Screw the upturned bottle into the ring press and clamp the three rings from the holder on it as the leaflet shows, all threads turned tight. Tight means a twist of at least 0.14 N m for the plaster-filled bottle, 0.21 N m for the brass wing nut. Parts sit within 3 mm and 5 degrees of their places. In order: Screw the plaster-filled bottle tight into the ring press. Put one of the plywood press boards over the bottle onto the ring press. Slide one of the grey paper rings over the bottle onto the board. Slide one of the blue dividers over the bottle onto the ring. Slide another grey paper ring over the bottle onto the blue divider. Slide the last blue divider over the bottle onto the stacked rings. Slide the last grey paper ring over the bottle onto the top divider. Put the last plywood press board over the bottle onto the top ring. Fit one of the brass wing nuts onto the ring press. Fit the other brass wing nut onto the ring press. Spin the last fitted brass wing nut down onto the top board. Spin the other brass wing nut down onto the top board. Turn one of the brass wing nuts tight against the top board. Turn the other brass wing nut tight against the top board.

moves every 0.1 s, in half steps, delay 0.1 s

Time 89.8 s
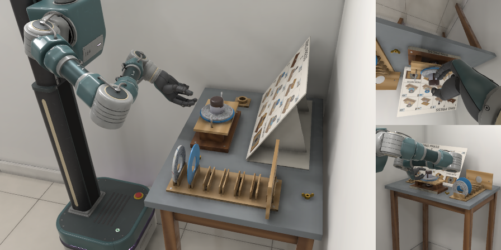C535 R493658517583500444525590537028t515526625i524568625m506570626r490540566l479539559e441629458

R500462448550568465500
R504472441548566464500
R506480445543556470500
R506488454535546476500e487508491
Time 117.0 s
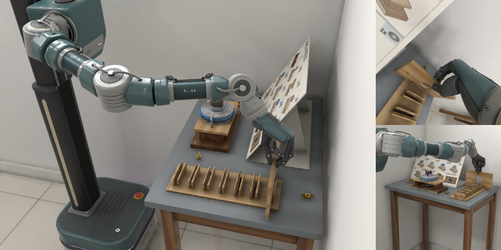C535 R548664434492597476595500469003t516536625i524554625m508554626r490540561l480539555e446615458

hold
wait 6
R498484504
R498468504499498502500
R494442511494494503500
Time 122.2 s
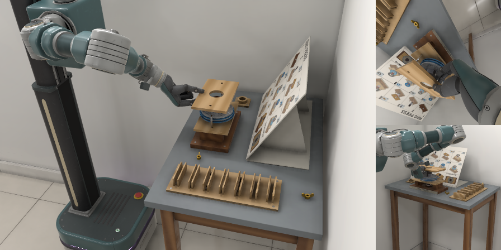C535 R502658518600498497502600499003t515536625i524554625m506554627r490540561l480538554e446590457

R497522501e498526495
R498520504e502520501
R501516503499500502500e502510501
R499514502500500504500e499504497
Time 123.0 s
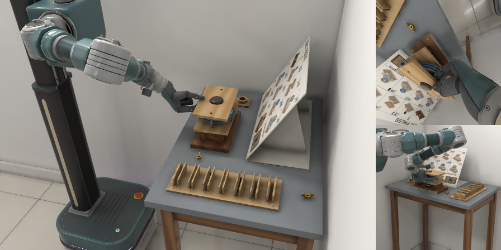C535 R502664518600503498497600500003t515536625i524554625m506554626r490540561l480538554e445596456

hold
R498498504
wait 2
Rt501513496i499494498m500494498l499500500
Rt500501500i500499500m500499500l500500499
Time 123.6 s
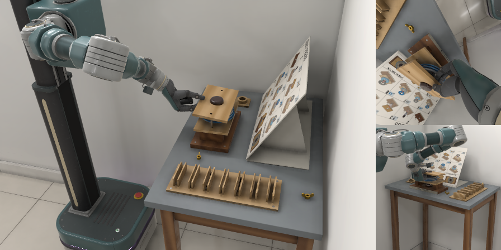C535 R503664518600507498493600501003t515536625i524554625m506554626r490540561l480538554e444593455

Rt500499500i500501500m500501500l501500500
Rt500499500i500502500m500502500l501500500
Rt500499499i500503499m500502499
Rt500498499m500503499
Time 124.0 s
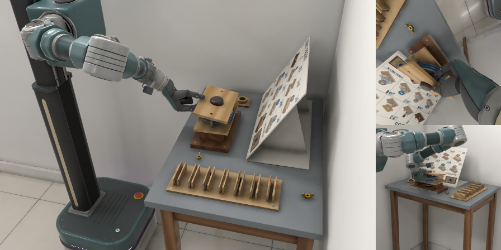C535 R502664518600507498493600501008t515533625i525556625m506556627r490540561l480538554e444593455

Rt500493500i500509500m500511499r500500502l500500502
Rt500490500i500514500m500516498l500500503
Rt500493500i499514500r500500502
Ri499507501m500513500r500500502
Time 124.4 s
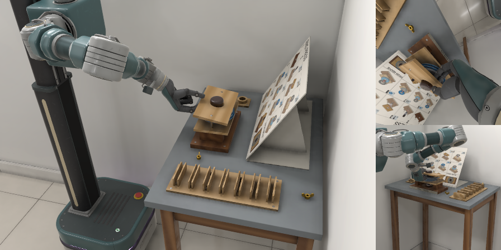C535 R502663518600507498493600501020t515528625i525564625m506562625r490540562l479538556e444593455

Ri499506501m501510501r500500502l500500502
Rr500500502
R502504501i500506501m501506502
R496506503r500500501l500501501
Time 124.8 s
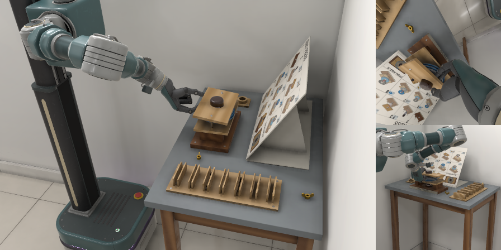C535 R502663518600507498493600501029t515524624i523567624m506570623r490540565l479538558e444593455

R492510503i500507502m501506503
R488510505i501507502l500501501
R486512506m501506503
R483512507i501508501
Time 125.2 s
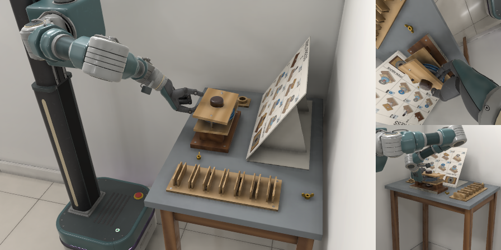C535 R501663518600506498494600501029t515524624i523567625m506569624r490540566l479539559e444594455

R483514507
R486508506i501508501m500501501
R488502505i501504500m499497499
R486494506501500503500m499495499
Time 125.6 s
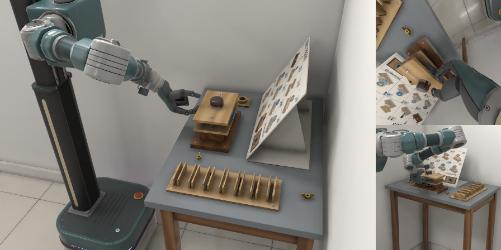C535 R498665519600507498493600501034t515524624i524571626m507575627r490540566l479539560e445596456

R486480506501502507500i500497500
R488464505501506516500i499495500
R494448503502512530500
R498436504502518544500e488420505
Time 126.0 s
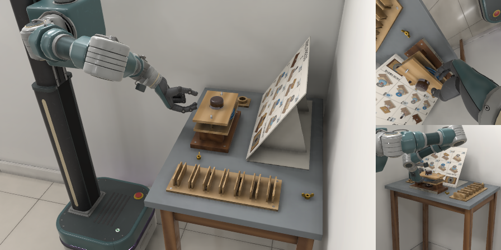C535 R496662520599512496488599502032t515524624i524572626m506570626r490540566l479539560e444592456

R504432502505520552500e485436503
R508436502505518552500e487448504
R511446501506516546500e493458510
R508460502503512533500e499470511
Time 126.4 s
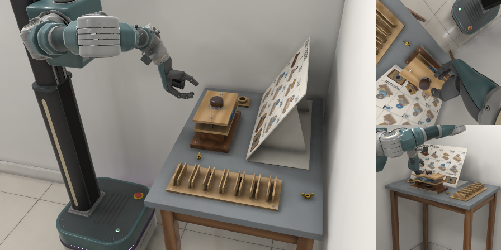C535 R496651519589543486458590508030t515524624i523570626m506570626r490540566l479539560e442578457

R504478502501508519500e501486507
R501492503
R499498502501500503500
hold
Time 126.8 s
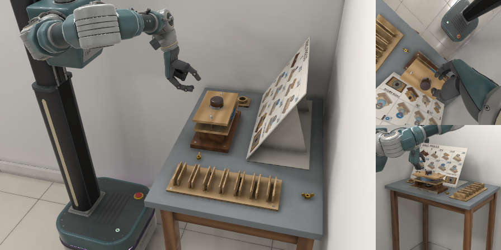C535 R497646519580557482445582513030t515524624i523570626m506570626r490540566l479539560e442574459

R499500502500500500500
hold
B506498500
B517494500
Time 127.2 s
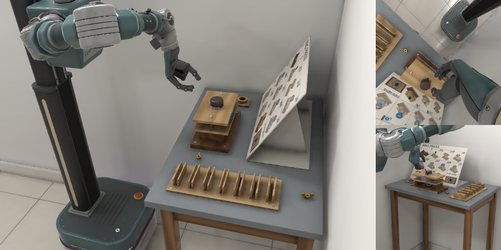C535 R497646519580557482444582513030t515524624i523570626m506570626r490540566l479539560e442574459

B530489500
B540485501
B546483501
B546484501
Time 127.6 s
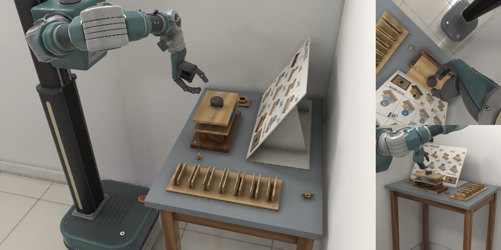C535 R505646513580557482444582513030t515524624i523570626m506570626r490540566l479539560e450575452

B540486500
B529489500
B516494500
hold
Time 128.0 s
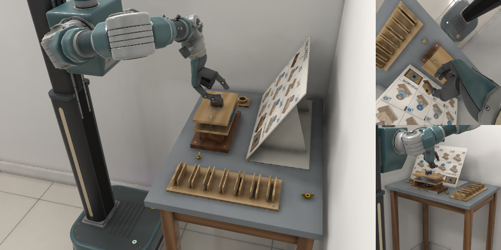C535 R519646501580558483444582513030t515524624i523570626m506570626r490540566l479539560e464574441

hold
hold
hold
hold
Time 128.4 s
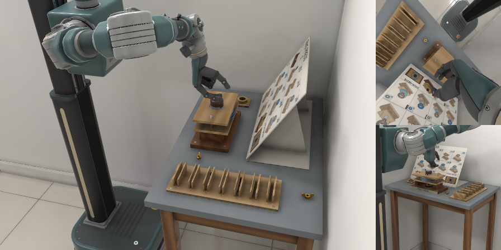C535 R519646502580557483444582513030t515524624i523570626m506570626r490540566l479539560e465574441

hold
hold
hold
hold
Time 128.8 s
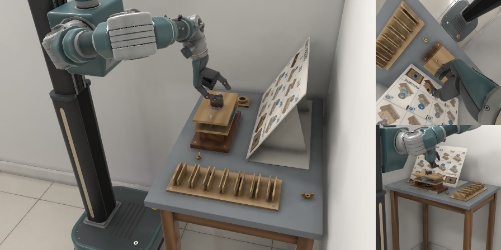C535 R520646501580557483444582513030t515524624i523570626m506570626r490540566l479539560e464574440

R499500502t500496501i500505501m500496497
Rt500485502i498517502m499483486
Rt500473501i496525501m499476469
Rt500469498i495530497m500480460
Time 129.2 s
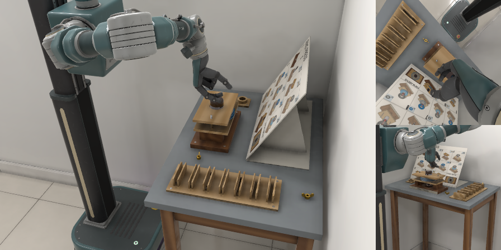C535 R520646501580557483444582513039t515516626i523580628m506559617r490540566l479539560e465574440

Rt500477497i494520496m501491465
Rm501498483
Rm501498493
Rm500499496
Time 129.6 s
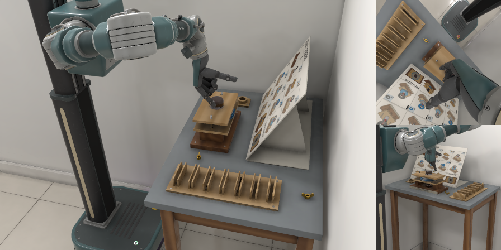C535 R520646501580557483444582513071t515489623i516605624m506544578r490540566l479539560e465574440

R498500504500502500500t500502501i499498501
R497502501503508504500t500508501i499492501
R496504498508518511500t500514501i499489501
R495510493514536521500t500513501i500487499
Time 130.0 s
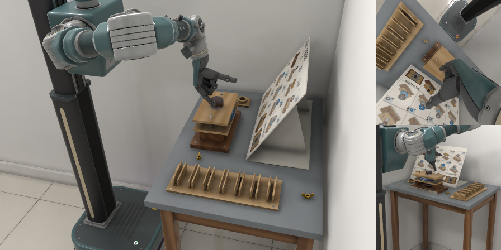C535 R519647501578559481443581516065t515492624i515599625m506543575r490540566l479539560e465575440

R492514489521552529500i500488492
R489520487526566536500i500487485
R488522485531576541500t500500497i501489484e498532486
R485524481533580540500t500504494i501490490e490536477
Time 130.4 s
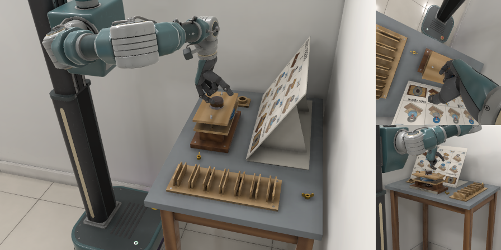C535 R517650498554577466440563550044t515504625i515581615m506543575r490540566l479539560e465579439

R484522478535582532500t500509487i501491496e476538465
R482520475536584521500t501511483i501497499e453540446
R480518474536586512500t501510487i501496500e436538437
R478516473537586503500t501510493i500498500e418532433
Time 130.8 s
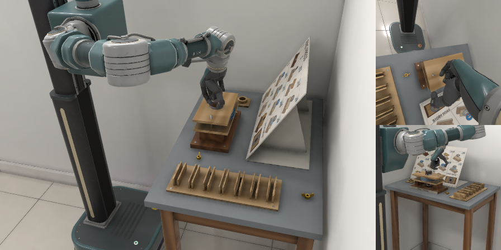C535 R512656492513595470478532592027t516516609i517573608m506543575r490540566l479539560e457588429

R476516472538588497500t499500502i500497500m500500499e405526435
R475516469537590494500t500504499i501493498m500500497r500501498l500500498
R475518469534590495500i500500499m500500499r500500501l501500500
R475524469531590496500t501502497i500501500m500500501
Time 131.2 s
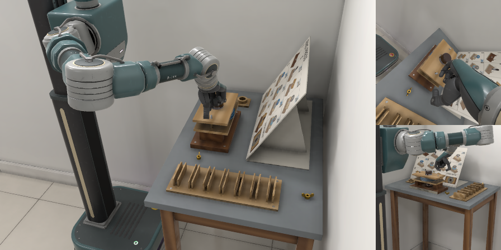C535 R507659487504599488531510595021t516520608i517568607m506543573r490540565l479539559e442591420

R476532472527590496500t500501499i499502501l500500501
R476540476518584496500t501502500i500501501e423536476
R476546481511578497500t500502500
R481556481505576498500i500501500
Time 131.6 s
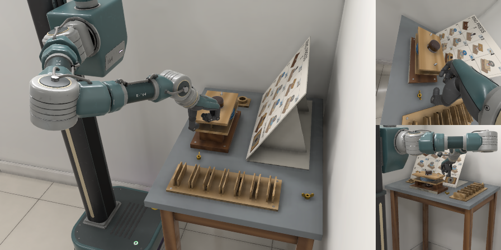C535 R502666482504600502579496561019t517522606i517570608m506543574r491540566l479539559e424597413

R483566480501576498500e470584498
R484572483501568498500e482586504
R487572486499552497500e493566505
R495558493499530497500
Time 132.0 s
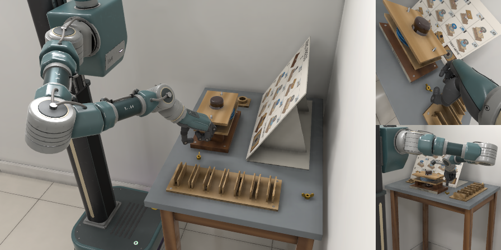C535 R499680477505600502598494517019t517523606i517571608m506543575r491540566l479539560e418611413

R498542499498514499500
R499524502
R497510501
hold
